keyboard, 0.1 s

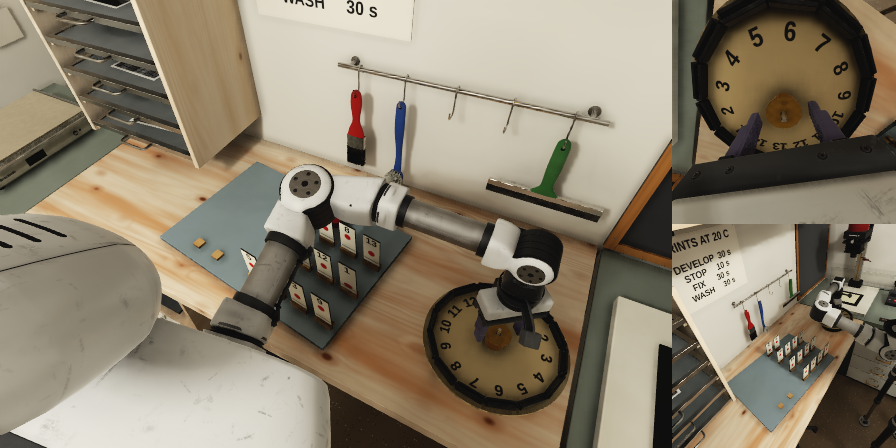R 265 723 377, 0 100 0, -99 0 -15, 66. Base. Camera 844, -4 74 67, 100 5 0

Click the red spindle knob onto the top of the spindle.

> a5 r8 w8 q1
